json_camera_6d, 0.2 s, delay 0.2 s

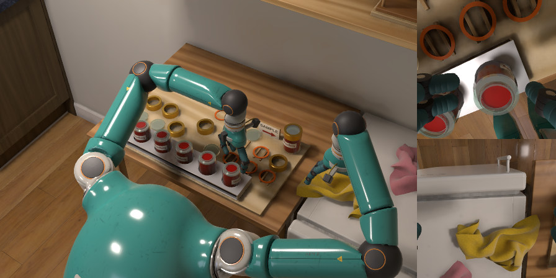R 329 130 1430, 4 68 74, -83 -39 40, 126, tips 0 -75 146, 12 74 147, -12 74 147. L 81 59 1675, 4 67 74, 46 64 -61, 63, tips 0 48 145, 12 -31 133, -12 -34 136. Base. Camera 1383, -4 -68 -73
{"right": {"position": [0.329, 0.130, 1.430], "rotation": [-0.557, 0.625, -0.547, -0.830, -0.389, 0.400], "gripper": 0.126, "thumb": [0.000, -0.075, 0.146], "index": [0.012, 0.074, 0.147], "middle": [-0.012, 0.074, 0.147]}, "left": {"position": [0.081, 0.059, 1.675], "rotation": [0.887, -0.366, 0.283, 0.461, 0.641, -0.614], "gripper": 0.063, "thumb": [0.000, 0.048, 0.145], "index": [0.012, -0.031, 0.133], "middle": [-0.012, -0.034, 0.136]}, "base": [0.000, 0.000, 0.000]}

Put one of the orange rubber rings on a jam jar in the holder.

{"right": {"position": [0.329, 0.130, 1.430], "rotation": [-0.557, 0.625, -0.547, -0.830, -0.389, 0.400], "gripper": 0.126, "thumb": [0.000, -0.075, 0.146], "index": [0.012, 0.074, 0.147], "middle": [-0.012, 0.074, 0.147]}, "left": {"position": [0.089, 0.058, 1.693], "rotation": [0.901, -0.344, 0.264, 0.432, 0.652, -0.624], "gripper": 0.030, "thumb": [0.000, 0.029, 0.130], "index": [0.012, -0.014, 0.131], "middle": [-0.012, -0.015, 0.131]}, "base": [0.000, 0.000, 0.000]}
